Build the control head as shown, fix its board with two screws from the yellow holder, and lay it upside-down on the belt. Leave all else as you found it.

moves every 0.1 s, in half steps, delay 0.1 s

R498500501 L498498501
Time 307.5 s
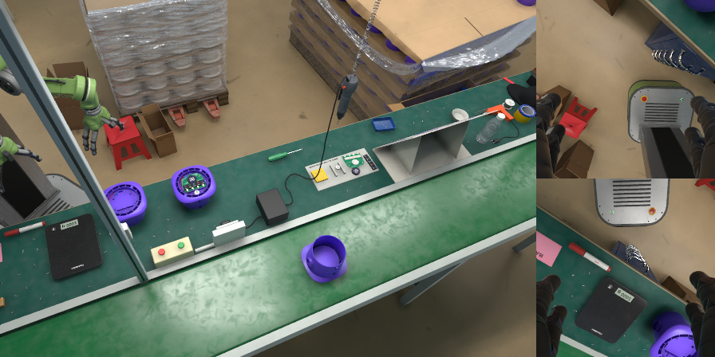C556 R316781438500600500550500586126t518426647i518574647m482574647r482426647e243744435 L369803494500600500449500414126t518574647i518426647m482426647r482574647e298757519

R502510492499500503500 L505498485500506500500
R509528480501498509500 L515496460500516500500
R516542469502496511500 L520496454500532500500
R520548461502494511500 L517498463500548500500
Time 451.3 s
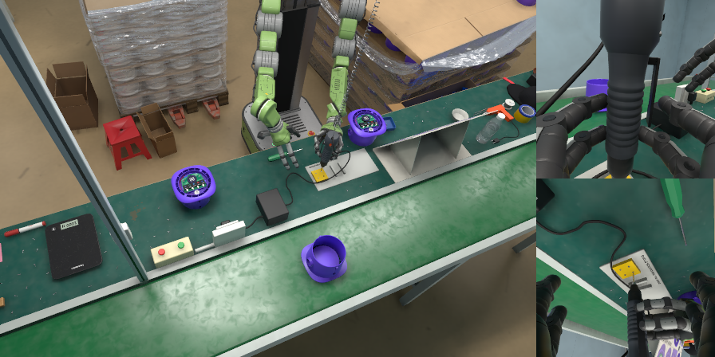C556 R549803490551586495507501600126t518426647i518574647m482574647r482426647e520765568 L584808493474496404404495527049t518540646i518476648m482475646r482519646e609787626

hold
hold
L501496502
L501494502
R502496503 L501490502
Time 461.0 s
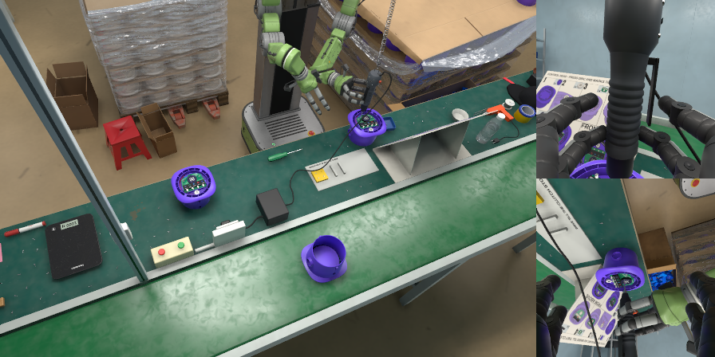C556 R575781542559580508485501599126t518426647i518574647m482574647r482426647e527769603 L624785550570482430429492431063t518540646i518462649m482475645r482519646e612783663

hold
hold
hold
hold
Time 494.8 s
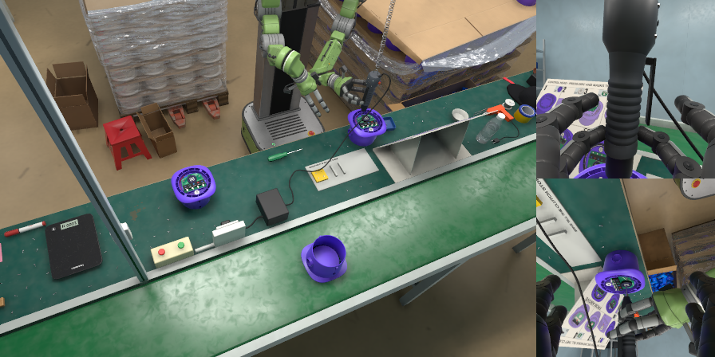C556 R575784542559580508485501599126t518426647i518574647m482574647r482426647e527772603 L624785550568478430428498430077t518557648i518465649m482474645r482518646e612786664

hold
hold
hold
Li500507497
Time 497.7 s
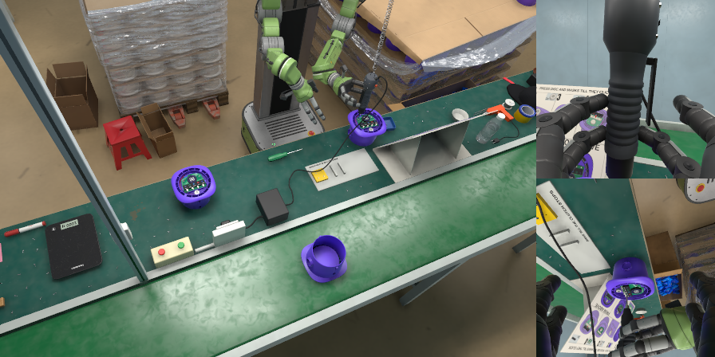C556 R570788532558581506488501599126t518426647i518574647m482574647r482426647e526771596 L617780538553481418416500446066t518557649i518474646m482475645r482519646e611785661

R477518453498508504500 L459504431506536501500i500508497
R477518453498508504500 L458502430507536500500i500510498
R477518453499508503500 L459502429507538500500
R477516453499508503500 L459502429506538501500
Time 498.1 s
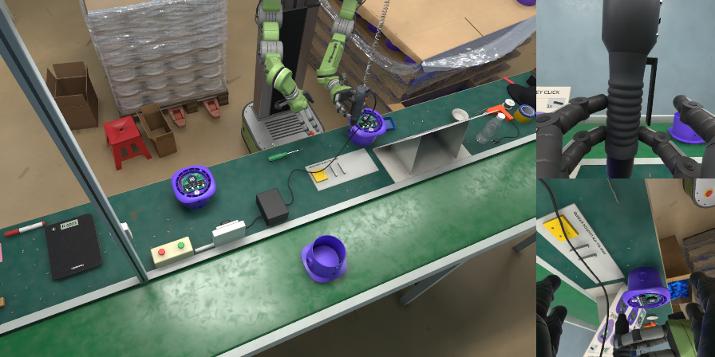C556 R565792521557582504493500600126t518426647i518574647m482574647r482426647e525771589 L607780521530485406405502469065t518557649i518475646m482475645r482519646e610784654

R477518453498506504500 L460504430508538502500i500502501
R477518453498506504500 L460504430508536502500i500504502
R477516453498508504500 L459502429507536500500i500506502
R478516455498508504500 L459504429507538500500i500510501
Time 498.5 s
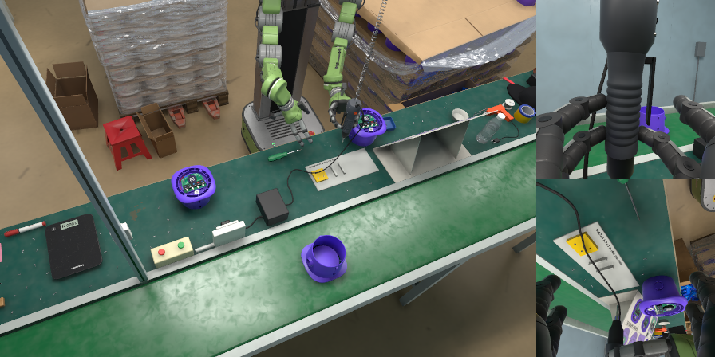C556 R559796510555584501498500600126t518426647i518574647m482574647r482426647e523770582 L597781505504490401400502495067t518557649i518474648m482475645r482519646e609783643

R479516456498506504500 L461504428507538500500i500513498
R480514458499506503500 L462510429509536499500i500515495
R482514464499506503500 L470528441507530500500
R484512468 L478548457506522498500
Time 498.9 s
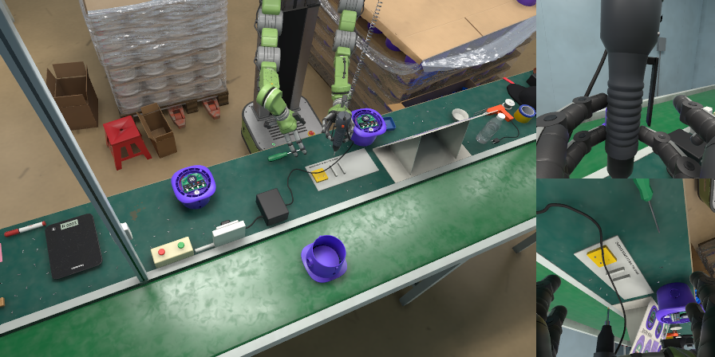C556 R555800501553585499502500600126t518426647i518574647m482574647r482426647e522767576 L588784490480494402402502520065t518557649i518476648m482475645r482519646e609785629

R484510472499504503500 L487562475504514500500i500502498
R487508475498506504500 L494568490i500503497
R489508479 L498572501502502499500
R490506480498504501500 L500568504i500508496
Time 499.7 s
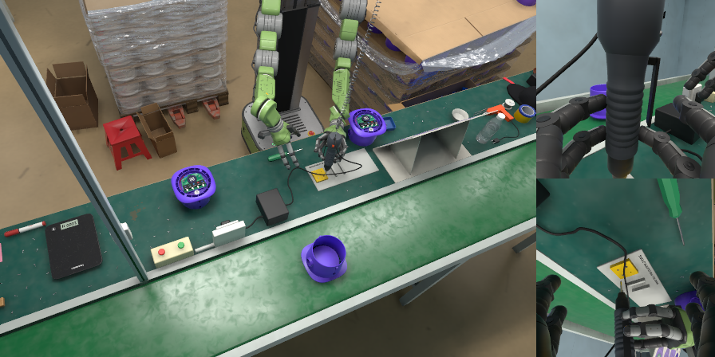C556 R550805490551586496507501600126t518426647i518574647m482574647r482426647e520766568 L586808487474495404404502526066t518557649i518475646m482475645r482519646e609785620

L499502503
hold
R502498503
hold
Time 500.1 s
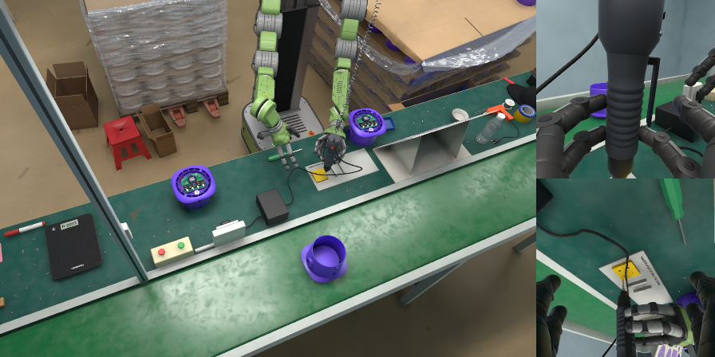C556 R549804490551586495507501600126t518426647i518574647m482574647r482426647e520766569 L586808487474495404404502526065t518557649i518475646m482475645r482519646e609784620

hold
R503500501
R503498501
hold
hold
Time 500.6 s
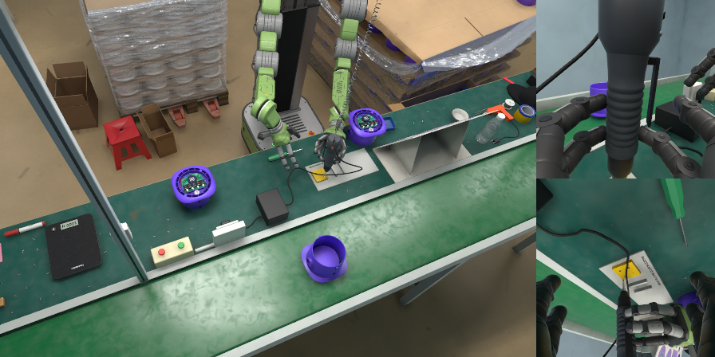C556 R550805489551586495507501600126t518426647i518574647m482574647r482426647e520766568 L586808487474495404404502526065t518557649i518475646m482475645r482519646e609784620

hold
L501502502506500501500
L501504502509500504500
L501504502510500505500
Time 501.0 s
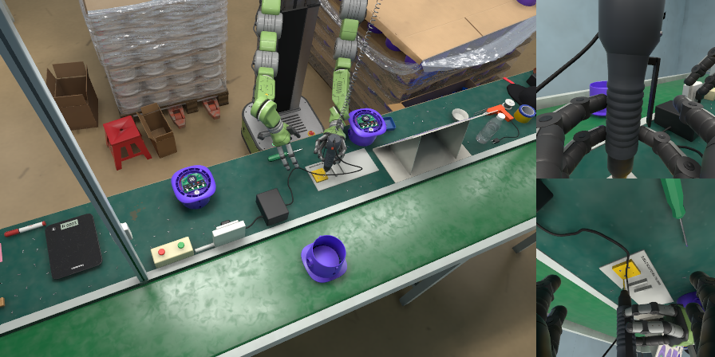C556 R550805489551586495507501600126t518426647i518574647m482574647r482426647e520766568 L586809487474498404404500526065t518557649i518475646m482475645r482519646e609784620

L503502501510500505500
hold
hold
hold
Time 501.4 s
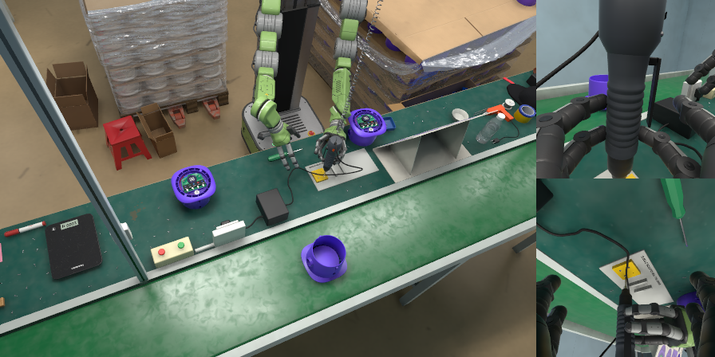C556 R550805489551586495507501600126t518426647i518574647m482574647r482426647e520766568 L586809487474501404404496526065t518557649i518475646m482475645r482519646e609785621

hold
L500500500
L499502498
hold
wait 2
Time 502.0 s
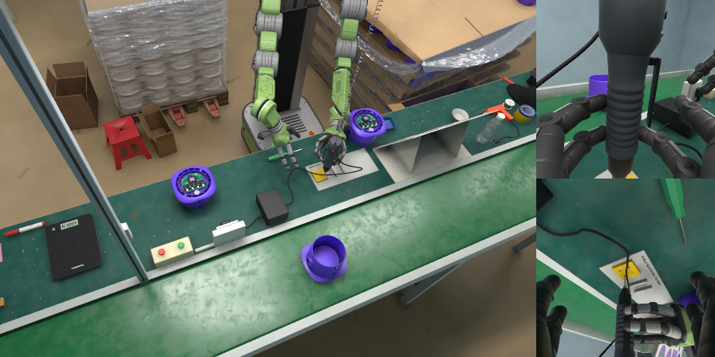C556 R550805489551586495507501600126t518426647i518574647m482574647r482426647e520766568 L586809486474501404404496526065t518557649i518475646m482475645r482519646e609784620

R501500502
R501502502 L501502502
R501504502 L501504502
hold
hold
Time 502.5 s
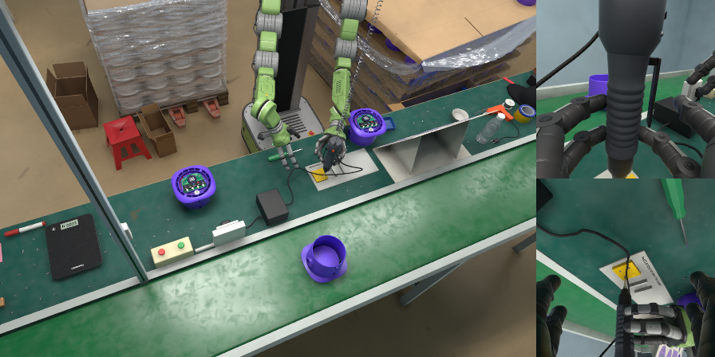C556 R550805489551586495507501600126t518426647i518574647m482574647r482426647e520766568 L586810486474501404404496526065t518557649i518475646m482475645r482519646e609784620

hold
Le499504498
L499502503
hold
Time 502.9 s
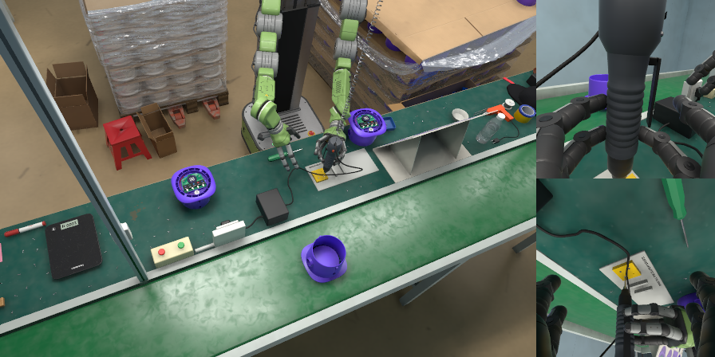C556 R550805489551586495507502600126t518426647i518574647m482574647r482426647e520766568 L586810486474501404404496526065t518557649i518475646m482475645r482519646e609785620

hold
hold
hold
R500500504 L501502502
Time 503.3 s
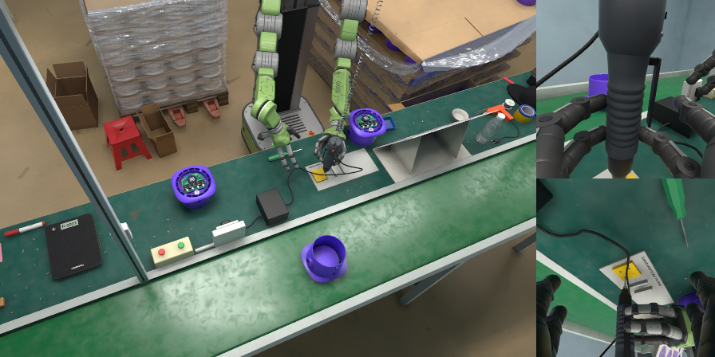C556 R550805489551586495507502600126t518426647i518574647m482574647r482426647e520766568 L586810486474501404404496526065t518557649i518475646m482475645r482519646e609785620

hold
hold
hold
hold
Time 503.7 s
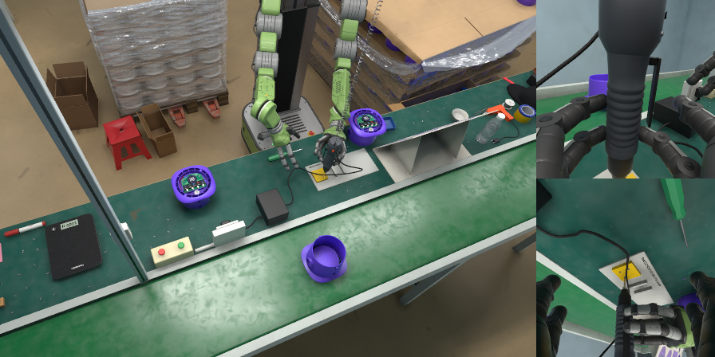C556 R550806490551586495507502600126t518426647i518574647m482574647r482426647e520767568 L586810486474501404404496526065t518557649i518475646m482475645r482519646e609785620

R501500502
L501504502
hold
hold
R501498502
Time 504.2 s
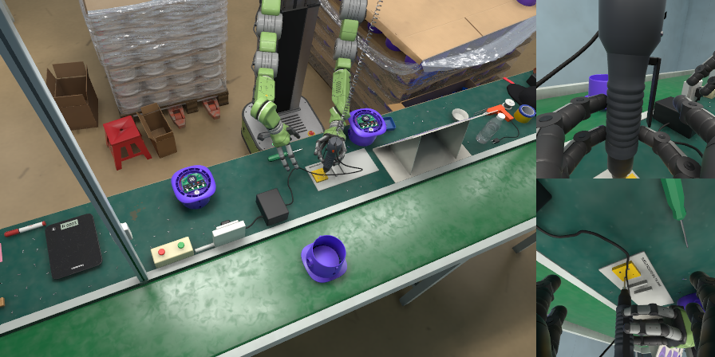C556 R550806490551586495507501600126t518426647i518574647m482574647r482426647e520767568 L586810486474501404404496526065t518557649i518475646m482475645r482519646e609785620

R501492502 L499498503
R501486502e501490494 L499492503e499492498
R501486502e500488496 L501490502e501488497
Le500490496
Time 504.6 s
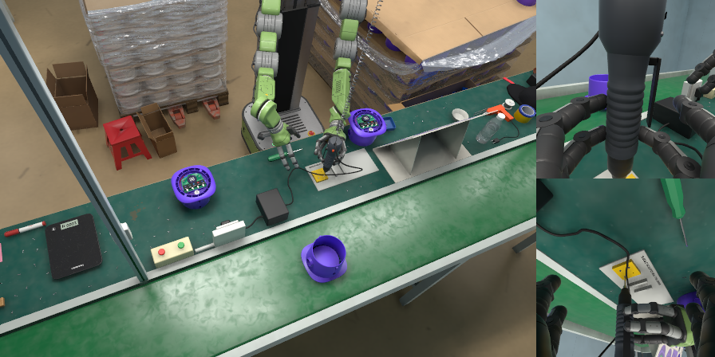C556 R550804489551586495507501600126t518426647i518574647m482574647r482426647e520765568 L586808486474501404404496526065t518557649i518475646m482475645r482519646e609784620

hold
hold
L501496502
L501492502
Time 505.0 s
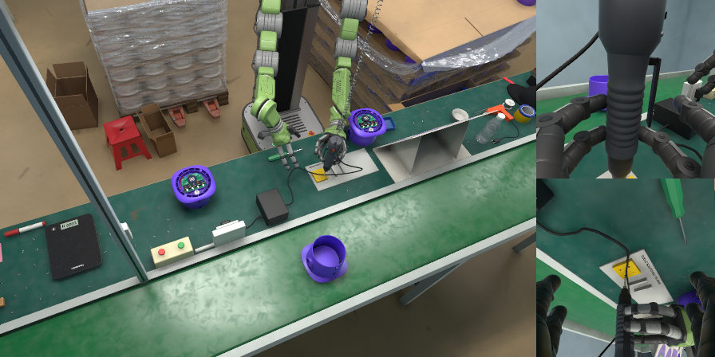C556 R550804489551586495507501600126t518426647i518574647m482574647r482426647e520765568 L586808486474501404404496526065t518557649i518475646m482475645r482519646e609784621

L501490502
L501490502
L499488503
L501486502
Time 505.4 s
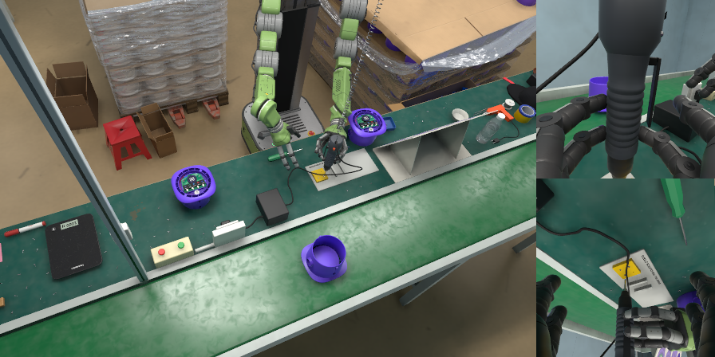C556 R550804489551586495507501600126t518426647i518574647m482574647r482426647e520765568 L586806486474501404404496526065t518557649i518475646m482475645r482519646e609784621

L501492502
hold
hold
L496504500
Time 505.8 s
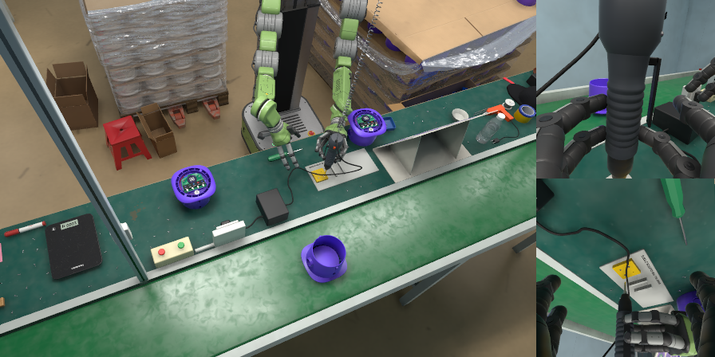C556 R550804489551586495507501600126t518426647i518574647m482574647r482426647e520765568 L586805486474501404404496526065t518557649i518476646m482475645r482519646e609785622

L492506498
L489506498
L492506498
L492508498
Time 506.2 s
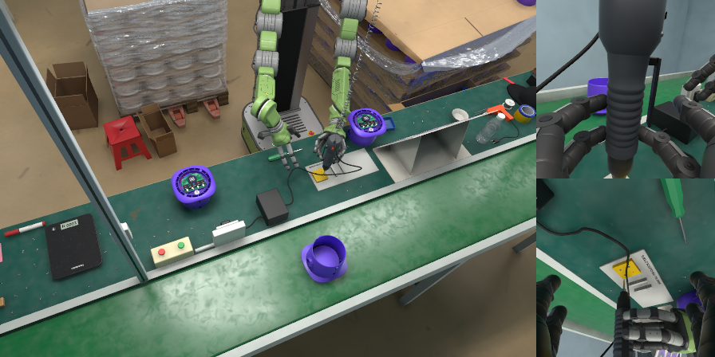C556 R550804489551586495507501600126t518426647i518574647m482574647r482426647e520765568 L584806486474501404404496526065t518557649i518476646m482475645r482519646e609784620

L491506496
L489506498
L492506498
L492508498
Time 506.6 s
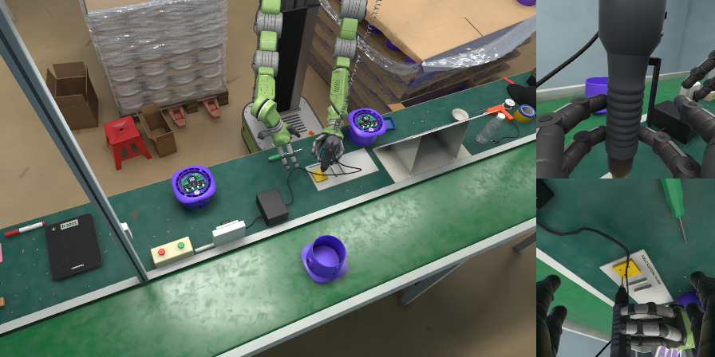C556 R550804489551586495507501600126t518426647i518574647m482574647r482426647e520765568 L582807485474501404404496526065t518557649i518476646m482475645r482519646e608783619

L492506498
L492506498
L492506498
L493506500
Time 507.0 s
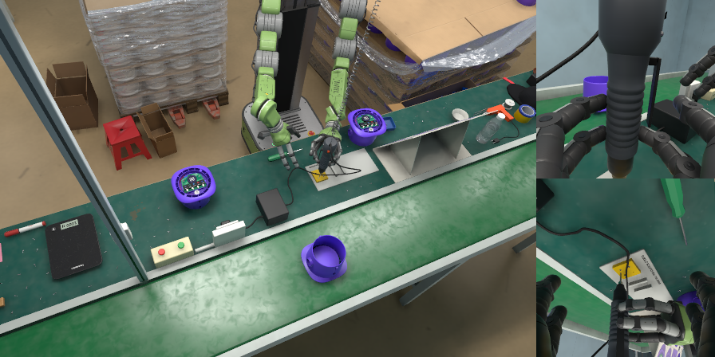C556 R550804489551586495507501600126t518426647i518574647m482574647r482426647e520765568 L581809484474501404404496526065t518557649i518475646m482475645r482519646e607781617

hold
hold
hold
L501498502
L501496502
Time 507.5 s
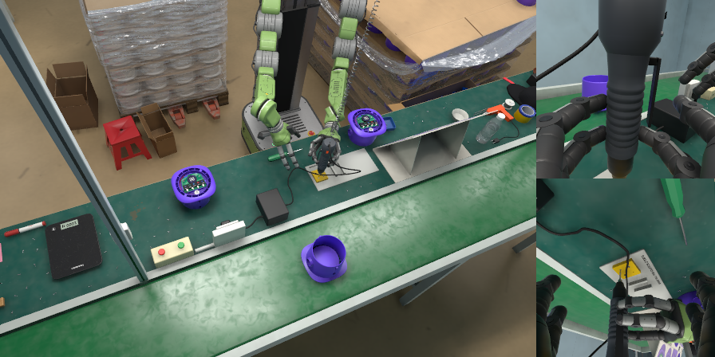C556 R550804489551586495507501600126t518426647i518574647m482574647r482426647e520765568 L580809484474501404404496526065t518557649i518475646m482475645r482519646e606781616

hold
hold
hold
R501500502 L499502503
R501504502 L499506503
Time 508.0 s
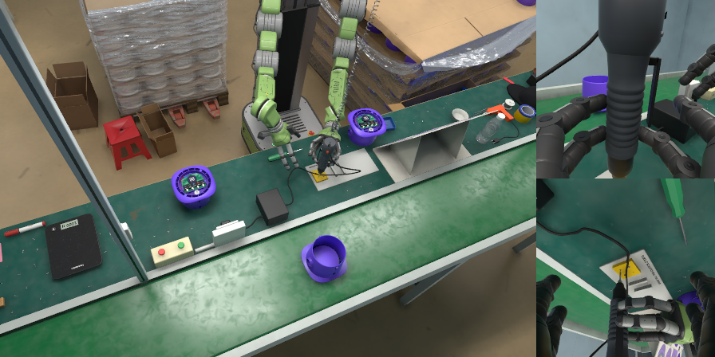C556 R550804489551586495507501600126t518426647i518574647m482574647r482426647e520765568 L580809484474501404404496526065t518557649i518475646m482475645r482519646e606781616

R500506504e501506497 L501508502e500504496
Re501506497
R501500502
hold
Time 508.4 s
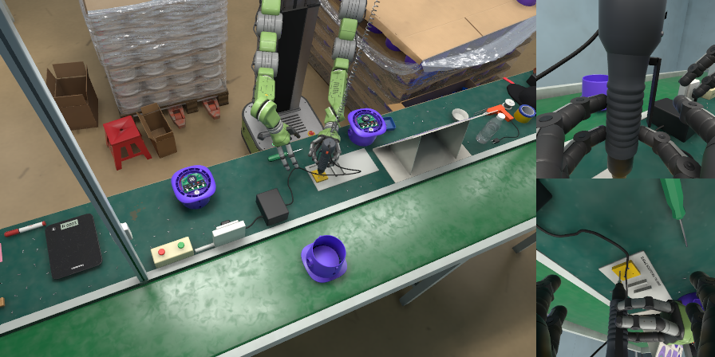C556 R550805490551586495507501600126t518426647i518574647m482574647r482426647e520766568 L580810484474501404404496526065t518557649i518475646m482475645r482519646e607782616

hold
hold
hold
hold
hold
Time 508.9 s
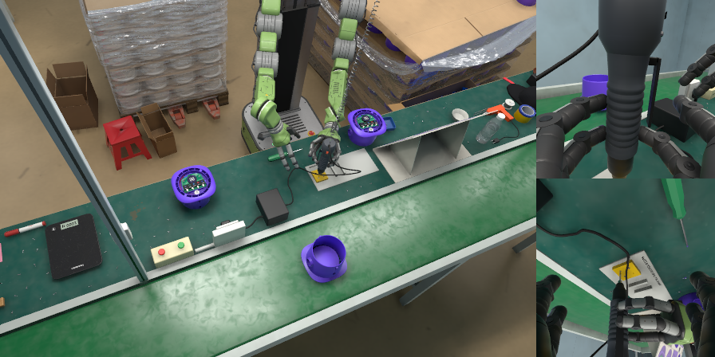C556 R550805489551586495507501600126t518426647i518574647m482574647r482426647e520766568 L580810484474501404404496526065t518557649i518475646m482475645r482519646e607782616

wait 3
R499500503 L499502503
hold
hold
L501504502
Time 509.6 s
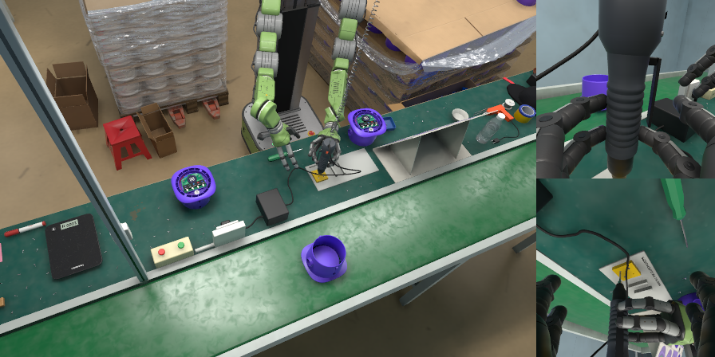C556 R550805489551586495507502600126t518426647i518574647m482574647r482426647e520766568 L580810484474501404404496526065t518557649i518476646m482475645r482519646e606782616

hold
hold
hold
R501496502 L501500502
R501490502e501492494 L501494502e499492498
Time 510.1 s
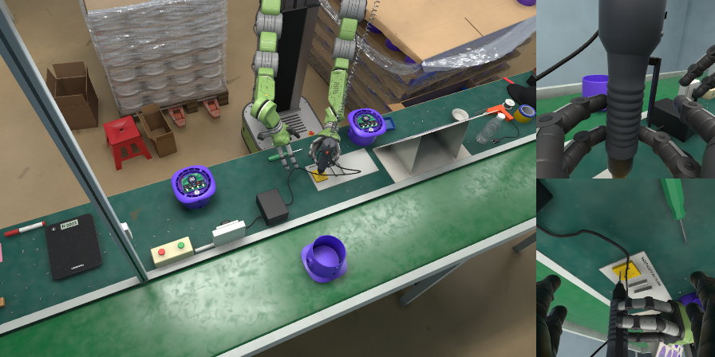C556 R550805490551586495507501600126t518426647i518574647m482574647r482426647e520766568 L580810484474501404404496526065t518557649i518475646m482475645r482519646e606782616

R501486502e502488496 L501488502e500486496
hold
R502496503 L499498503
hold
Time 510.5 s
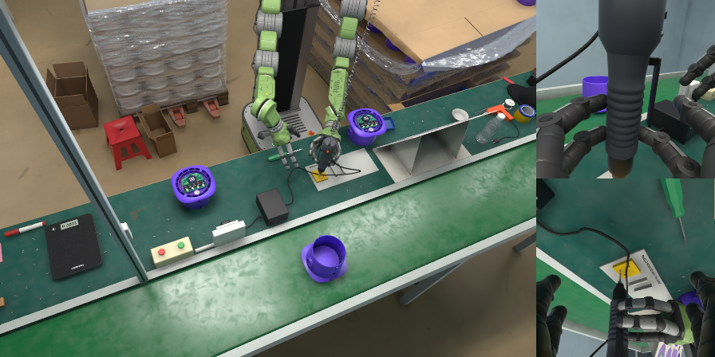C556 R550804489551586495507501600126t518426647i518574647m482574647r482426647e520765568 L580808484474501404404496526065t518557649i518475646m482475645r482519646e607780616

hold
hold
L501496502
L501492502
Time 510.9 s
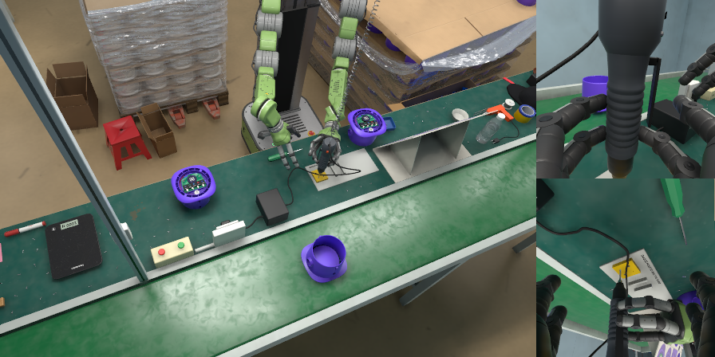C556 R550803489551586495507501600126t518426647i518574647m482574647r482426647e520765568 L580808484474501404404496526065t518557649i518475646m482475645r482519646e607780617

L501490502
L499488503
L501488502
L501488502
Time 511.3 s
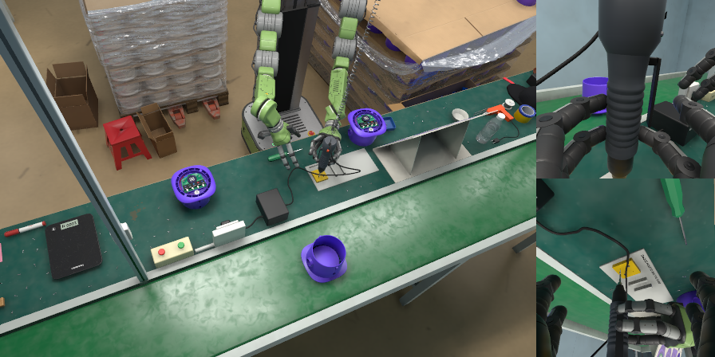C556 R550803489551586495507501600126t518426647i518574647m482574647r482426647e520765568 L580807484474501404404496526065t518557649i518475646m482475645r482519646e607781617

L501490502
hold
hold
L498480501
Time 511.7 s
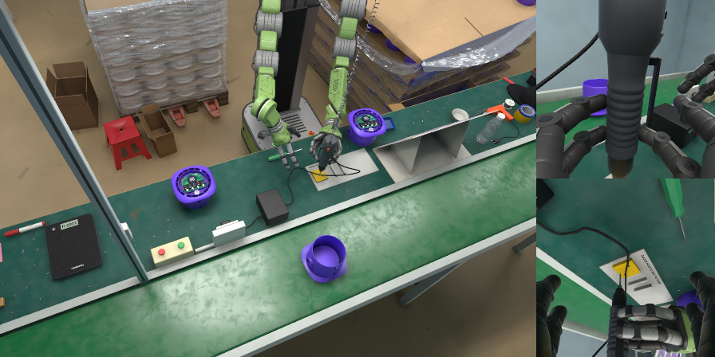C556 R550803489551586495507501600126t518426647i518574647m482574647r482426647e520765568 L580805484474501404404496526065t518557649i518475646m482475645r482519646e607782618

L498460501
L498448501
L501448502
L503446501
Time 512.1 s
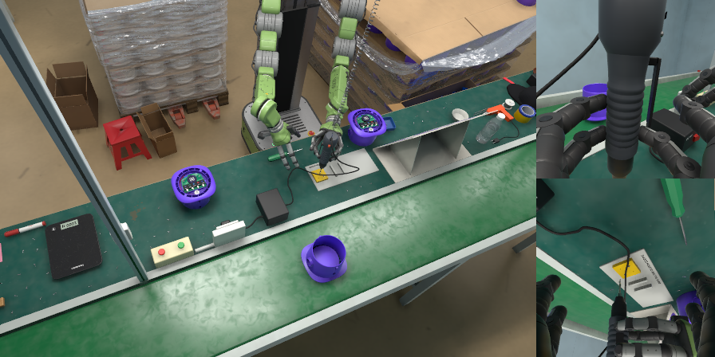C556 R550803489551586495507501600126t518426647i518574647m482574647r482426647e520765568 L580797484473501404404496526065t518557649i518475646m482475645r482519646e607783620

L503442501
L501436502
L500440504
L500450504
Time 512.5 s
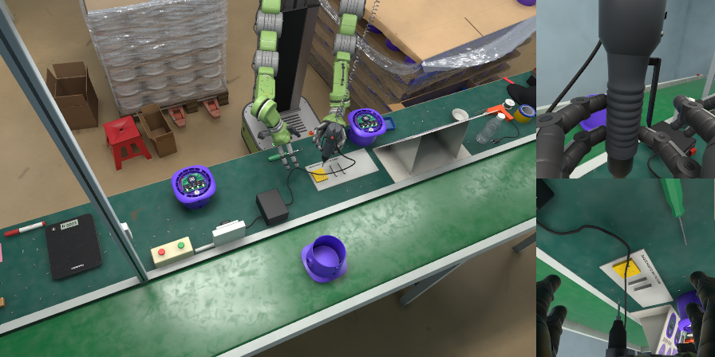C556 R550803489551586495507501600126t518426647i518574647m482574647r482426647e520765568 L580784484474502404404496526065t518557649i518475646m482475645r482519646e607777621

L499470503
Re501500497 L500488500e498470494
hold
hold
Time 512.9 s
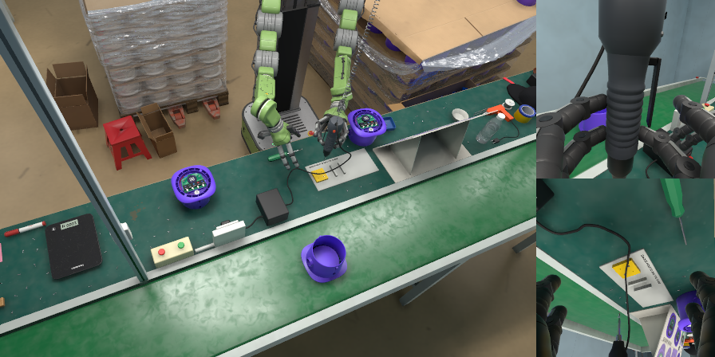C556 R550803489551586495507501600126t518426647i518574647m482574647r482426647e520765568 L580779484474502404404496526065t518557649i518475646m482475645r482519646e607772621

hold
hold
hold
R512492519500498500500 L518500524500490500500
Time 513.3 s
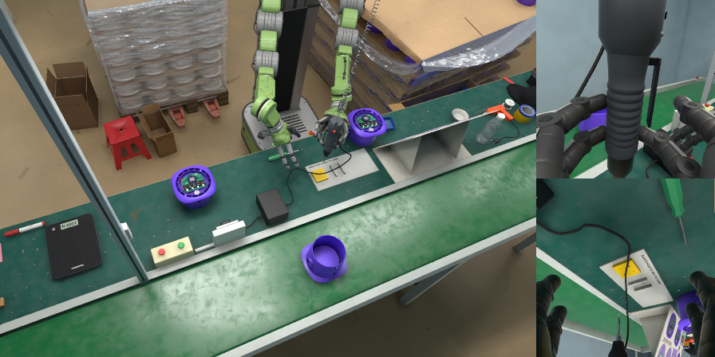C556 R550803489551586495507501600126t518426647i518574647m482574647r482426647e520765568 L580779484474501404404496526065t518557649i518475646m482475645r482519646e607772621

R522486534500496500500 L537500547497480499500
R529482546501496497500 L547500563496476500500
R533478548501494497500 L549496566494474502500
R535480551501494497500 L549500566496474500500
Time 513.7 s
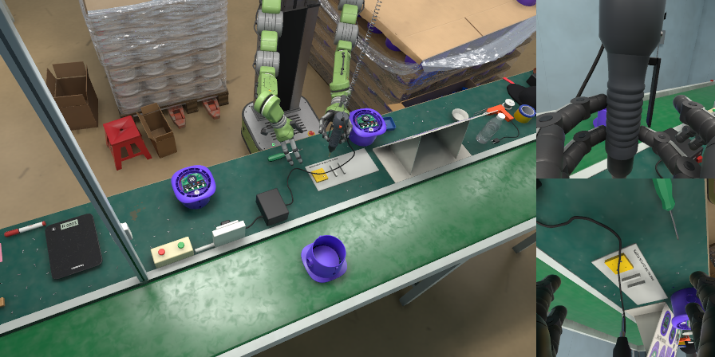C556 R554801495552585496505501600126t518426647i518574647m482574647r482426647e522768572 L587779492485500401401497515065t518557649i518475646m482475645r482519646e608771630

R535480551501494497500 L550502563494472499500
R536480553501492497500 L549502561494472499500
R539478553501492497500 L550500563496472500500
R537478555502494496500 L551500565494472502500
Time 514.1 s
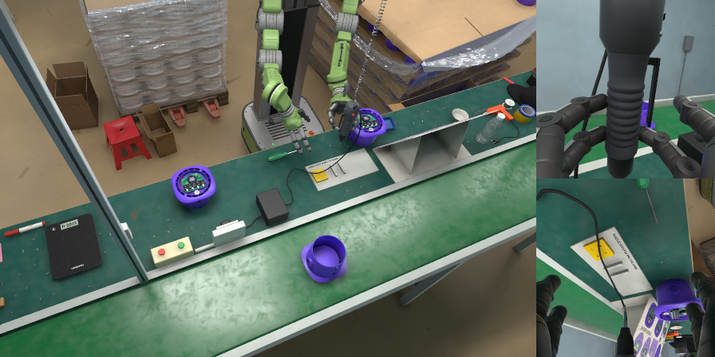C556 R562796508554584499500502600126t518426647i518574647m482574647r482426647e525773580 L599779507507496400400497493065t518557649i518475647m482475645r482519646e609768646

R538478556502494496500 L551500565494472502500
R538478556501492497500 L551500565494472502500
R537478555501492497500 L551498565493472500500
R537478555501494497500 L551500565493472500500
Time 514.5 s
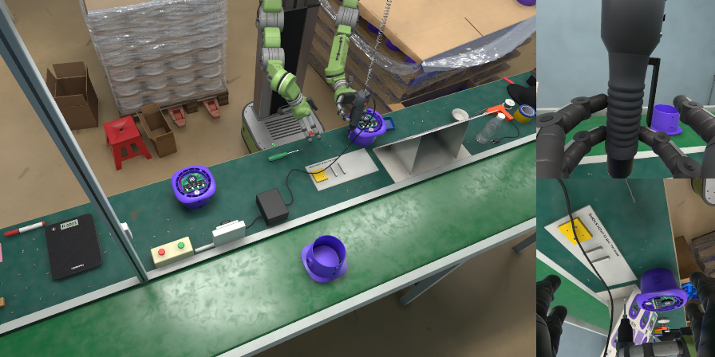C556 R571792519555583501495502600126t518426647i518574647m482574647r482426647e528775587 L611779521527492404404496473065t518557649i518476647m482475645r482519646e611768656

R537480555501494497500 L550500563494472502500
R536480553502492496500 L551502565494472502500
R535480551502492496500 L553500564493472500500
R534480549501494497500 L553500564493472500500e507518529
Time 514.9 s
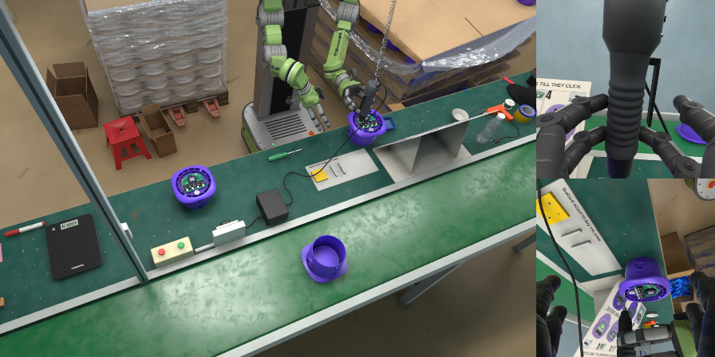C556 R579787531557582504491501600126t518426647i518574647m482574647r482426647e530776593 L622779534545489411411495455065t518557649i518476647m482475645r482519646e612769664

R532482546501494497500 L551500565492470503500
R529482541501494497500e506496520 L551500565492470503500e502510511
R525484536 L549500561492474503500
R522488534501496497500 L543508553494478502500
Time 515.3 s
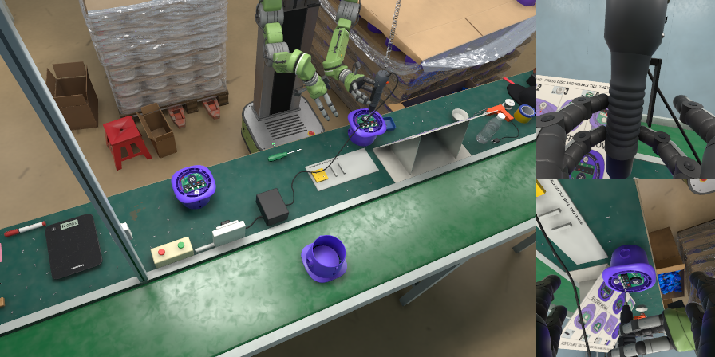C556 R585784539558581506487502599126t518426647i518574647m482574647r482426647e531776596 L632779546560486421420493440064t518557649i518477647m482475645r482519646e614770668

R519490530 L534516542494480502500
R518488524502496499500 L521522525
R514490522 L509526511
L503516505498498501500
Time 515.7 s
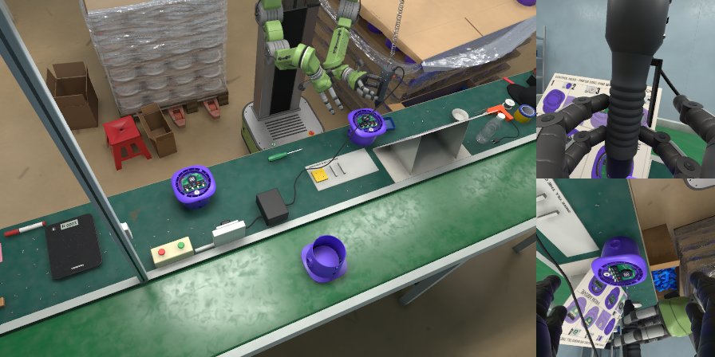C556 R589781546559580508485501599126t518426647i518574647m482574647r482426647e533776599 L639783555569484430428491431064t518557649i518477647m482475645r482519646e614772670

R503498505
hold
hold
Li500490500
